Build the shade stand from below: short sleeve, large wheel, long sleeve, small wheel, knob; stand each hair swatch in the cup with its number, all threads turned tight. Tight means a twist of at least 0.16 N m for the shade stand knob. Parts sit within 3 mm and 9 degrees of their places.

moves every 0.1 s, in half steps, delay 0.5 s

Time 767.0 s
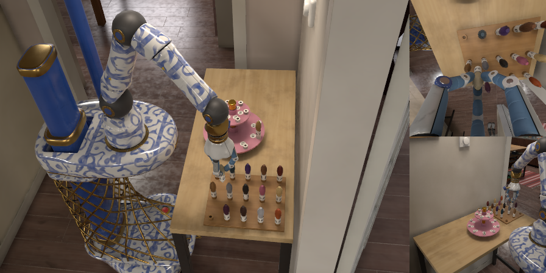C547 R492778471500600500568500427014t500485646i513507646m487507646e436670509

R547488594
R547488594
R546488595
R546490595
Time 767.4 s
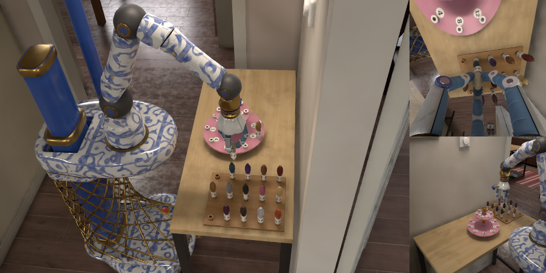C547 R502774491500600499568500427014t500485646i513507646m487507646e437669515

R546490595
R546492595503500500500
R544498591
R533514573
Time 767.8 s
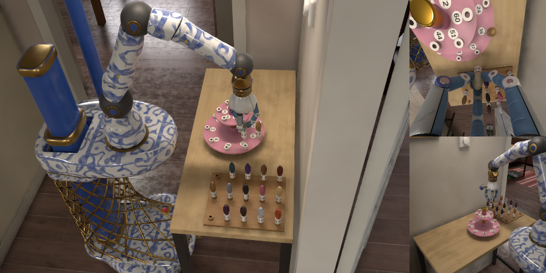C547 R512771511500600499568500427014t500485646i513507646m487507646e441671520

R522532553
R511552529
R505566513
R500556503
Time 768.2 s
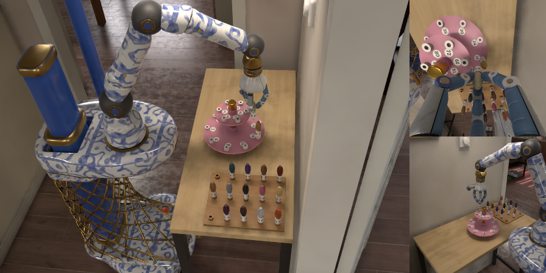C547 R522769531500600499568500427014t500485646i513507646m487507646e448674526

R499538499
R499518499
hold
hold
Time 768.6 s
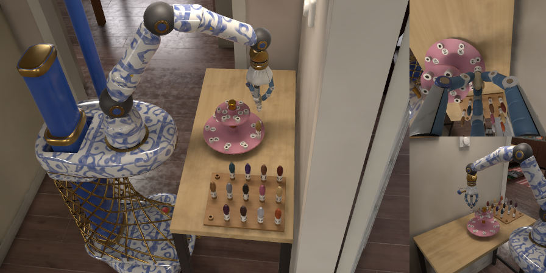C547 R527775543499600500568500427014t500485646i513507646m487507646e455679531

hold
hold
R500506497503500500500
R500512494504500501500
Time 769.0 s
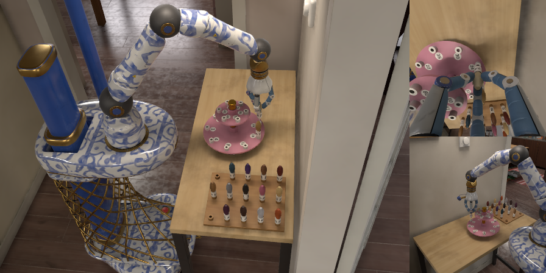C547 R527784544500600500568500427014t500485646i513507646m487507646e458681532

R500516494
R501518499
R501520499
R500518497t500506497i493497497m507495496
R500512497t500502499i498499499m503498499
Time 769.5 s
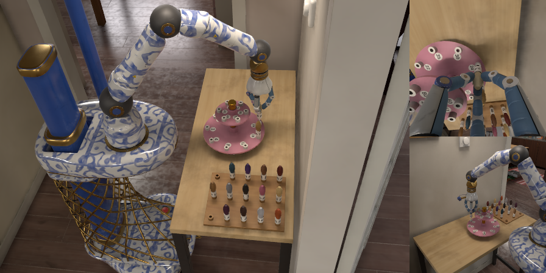C547 R527785543500600501568501427014t500485646i513507646m487507646e458681531

R499506499501500499500t500499500i501500500m500501500
Rt500499500i501500500m499501500
Rt500498500i501501500m498501500
Rt500498500i502501500m498501500
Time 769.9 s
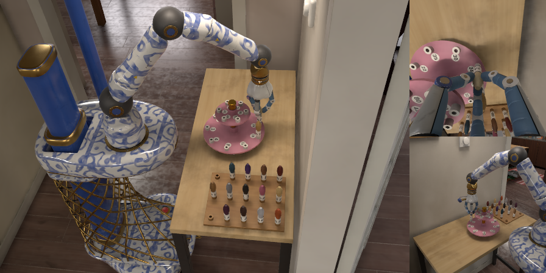C547 R528789543499600502568502427014t500485646i513507646m487507646e460683531

Rt500497500i503502500m497501500
Rt500497500i502501500m497501500
Ri502501500m498501500
Rt500498500
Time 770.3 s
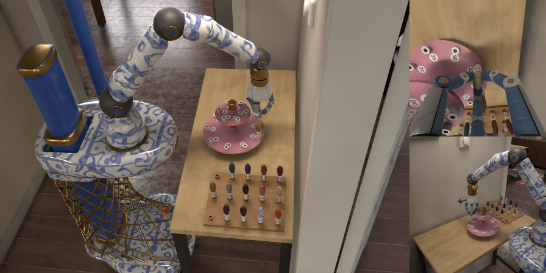C547 R527791543500600503568502427017t500484646i515508646m486508646e461683531

Rm499501500
hold
hold
R500488500
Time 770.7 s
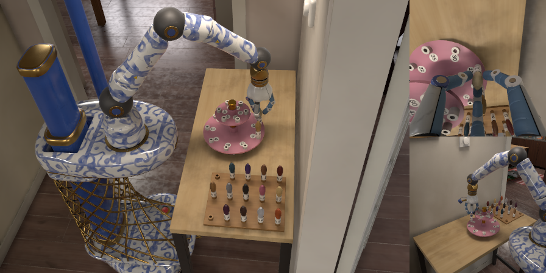C547 R527791543500600503568502427023t500480646i517510646m483510646e461683531

R500474500500498500500
R498458490500496500500
R497448476500494500500
R497454449499490501500
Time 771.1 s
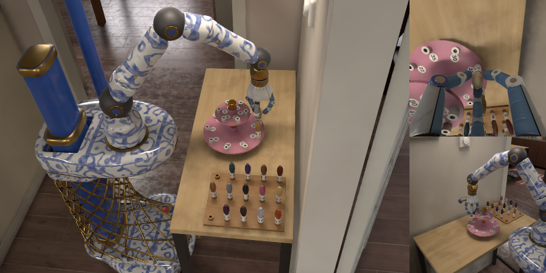C547 R527791543500600503568502427026t500479646i518510646m482510646e461683531

R501468425497488500500
R508484408499488499500
R511496399500488500500
R515504397499488501500
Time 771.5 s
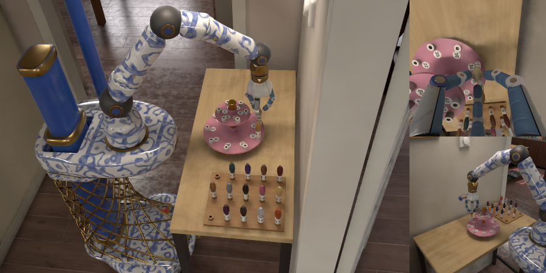C547 R527784541500600503570502428026t500479646i518510646m481511646e459681530

R518508397497488500500
R519508399499488499500
R520506400499488499500
R523504400499488499500
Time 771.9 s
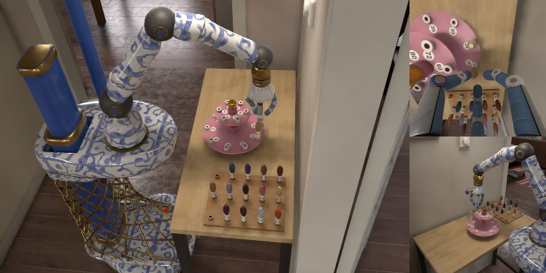C547 R528778525500600502576501435026t500479646i518510646m481511646e456679524

R526504402499488499500
R527506417499490499500
R525512434497492500500
R519528461497492500500
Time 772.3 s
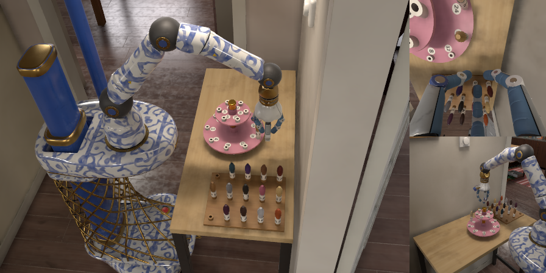C547 R532780504500600502581501442026t500479646i518510646m481511646e459682515

R512542481499494499500
R505540494499496499500
R500530500
R499516501
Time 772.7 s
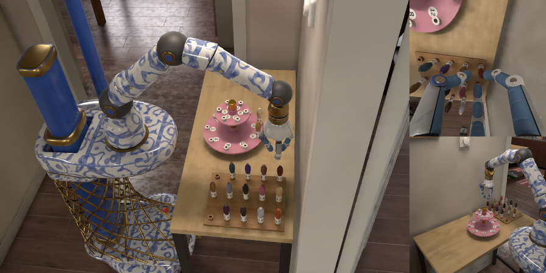C547 R537781485500600501586501448026t500479646i518510646m481511646e464688506

R500506500
hold
hold
hold
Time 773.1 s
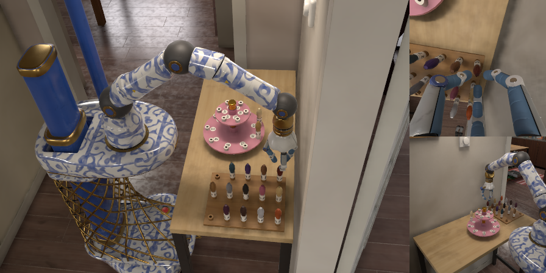C547 R540789481499600500588501452026t500479646i518510646m481511646e469693503

R499500501
hold
hold
hold
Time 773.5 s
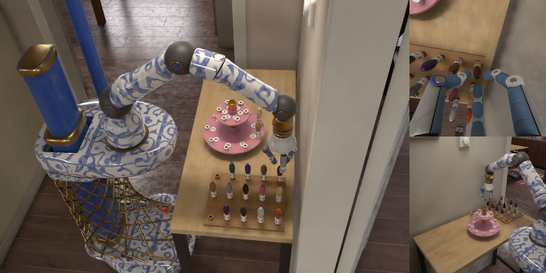C547 R540790481500600500588500452026t500479646i518510646m481511646e469694503

hold
hold
hold
R499510499
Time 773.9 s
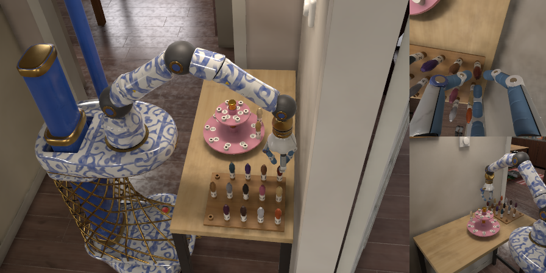C547 R539790481500600500588500452026t500479646i518510646m481511646e469694503

R499522499
R499530499
R499532499t500502500i499499500m502499500
R499526499t500504500i497498500m504498500
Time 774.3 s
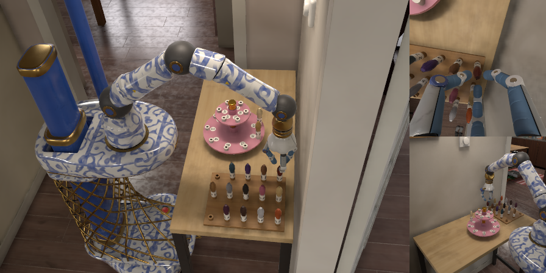C547 R539790481500600500588500452026t500479646i518510646m481511646e469694503

R500520500m504498500
Rt500504500i496498500m504498500
Rt500504500i496498500m504498500
Rt500504500m504498500
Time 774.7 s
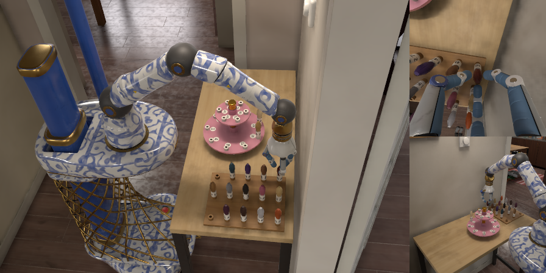C547 R539795481500600500588500452026t500479646i518510646m481511646e470695503

Rt500501500i499499499m502499499
Rt500503498i495497497m506496496
Rt500506496i490495494m510494494
Rt500508496i489494494m511494494
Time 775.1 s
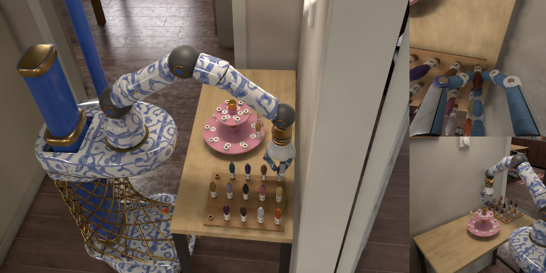C547 R539798481500600500588500452017t500484646i515508646m486508647e471697502

R500498500i490495495
R500488500
R499474501m510494495
R496452513500496500500
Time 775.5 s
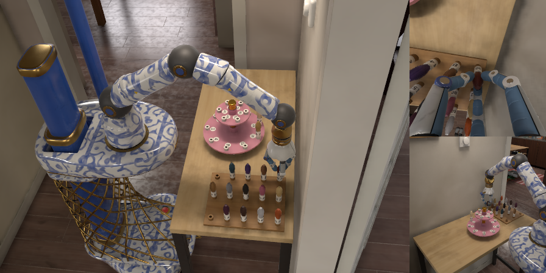C547 R539798481500600500588500452015t500485646i514508646m487508646e471697502

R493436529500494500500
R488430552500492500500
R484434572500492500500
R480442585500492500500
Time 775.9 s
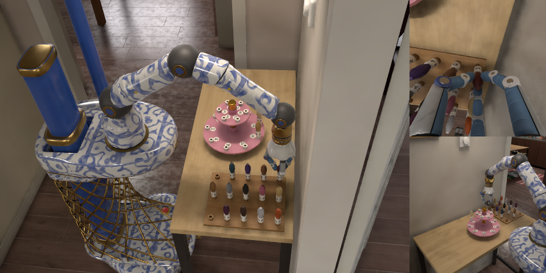C547 R539797481500600500588500452014t500485646i513507646m487507646e471697502

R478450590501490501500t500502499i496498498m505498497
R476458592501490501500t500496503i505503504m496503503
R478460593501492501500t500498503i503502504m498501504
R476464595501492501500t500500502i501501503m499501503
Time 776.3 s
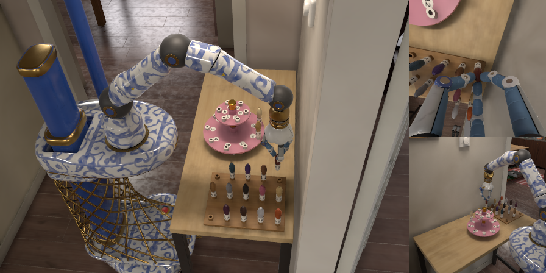C547 R537784489500600500590500456004t500489644i508505643m492504644e466690506

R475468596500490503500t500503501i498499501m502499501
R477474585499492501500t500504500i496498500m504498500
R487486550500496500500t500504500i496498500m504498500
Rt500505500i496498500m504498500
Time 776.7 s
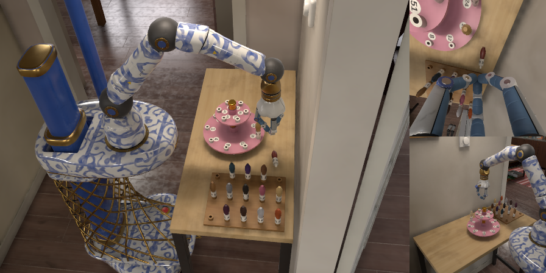C547 R533774507501600500592499462004t500489645i509505644m492504644e458681514

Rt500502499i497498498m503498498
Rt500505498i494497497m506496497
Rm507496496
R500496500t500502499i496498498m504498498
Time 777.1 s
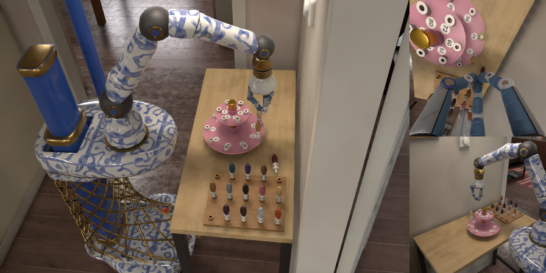C547 R528768526500600499595499467001t500491647i508504647m493504647e452677522

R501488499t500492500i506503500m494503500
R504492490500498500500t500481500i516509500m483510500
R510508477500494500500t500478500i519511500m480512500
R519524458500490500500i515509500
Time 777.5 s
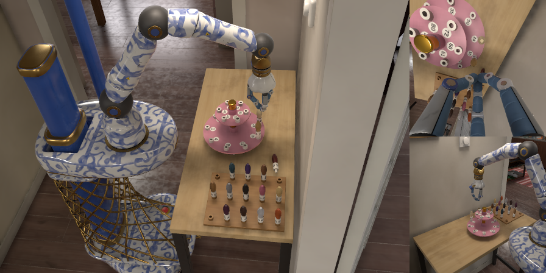C547 R528768526500600500595500467000t500492647i507504647m494504647e452676522

R529532438500488500500
R534538423500486500500
R534542418500484500500
R530552425499482499500
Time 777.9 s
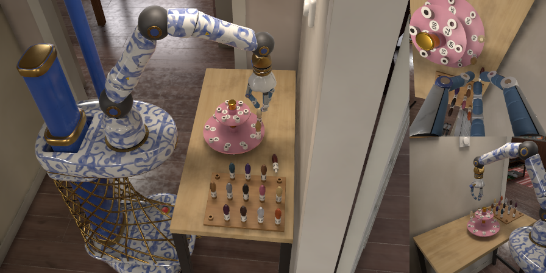C547 R528766525500600500595500468021t500480647i515509647m485509647e452676522

R525566436499484499500
R518582457499484499500
R509592475499484499500
R504590490500484500500
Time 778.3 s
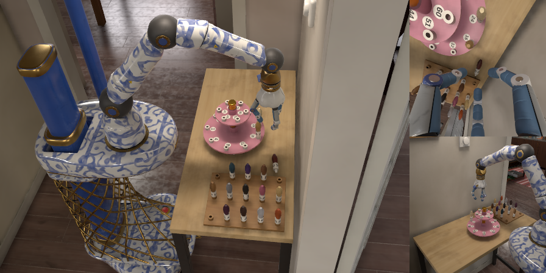C547 R535774512499600500597501477046t500469647i527515647m473516647e458681517

R503578497501486499500
R500560500500492497500
R497540500
R497522500
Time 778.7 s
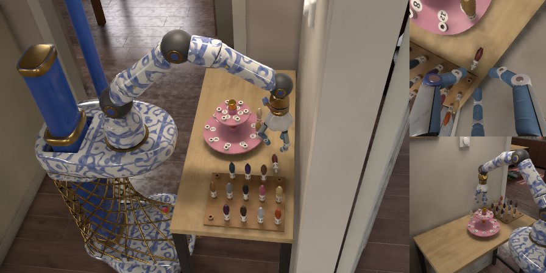C547 R539789500499600500599501490046t500469647i527516647m473516647e467689510

R500508500500500500500
hold
hold
R500500500
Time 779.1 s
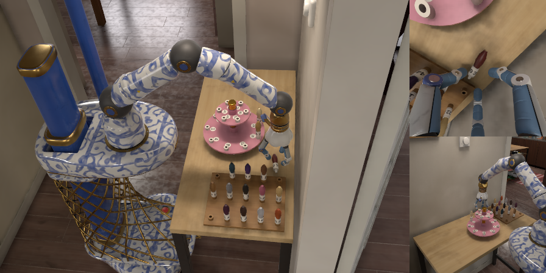C547 R540804499500600500600500498046t500469647i527516647m473516647e472696508

hold
R500508497
R500518497500498500500
R499524499
R500526500
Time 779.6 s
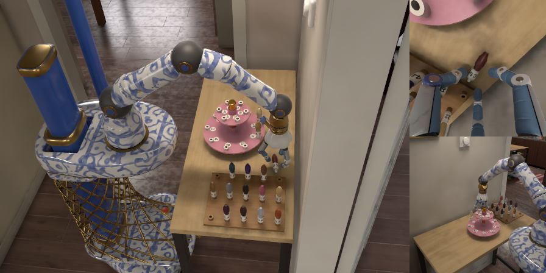C547 R540806499500600500600500498046t500469647i527516647m473516647e473698508

R500524500
R500520500
R499512501
hold
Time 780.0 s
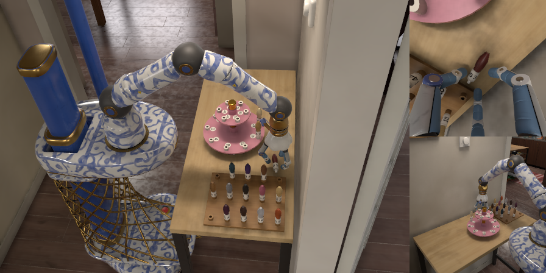C547 R540808499500600500600500499046t500469647i527516647m473516647e474699507

hold
Rt500504500i497498500m504497500
Rt500506500i495497500m506496500
Rt500506500
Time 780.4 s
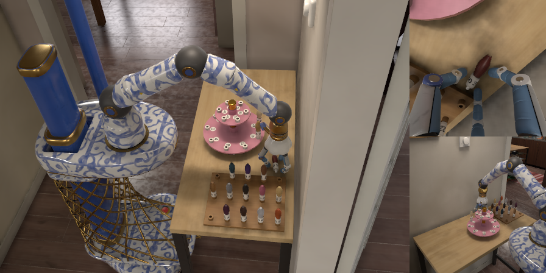C547 R540813499500600500600500499046t500469647i527516647m473516647e476701507

Rt500506500i495497500m506497500
Rt500506500i495497500m506497500
Rt500506500i495497500m506497500
Rt500506500i495497500m506496499
Rt500501499i495497500m506496499
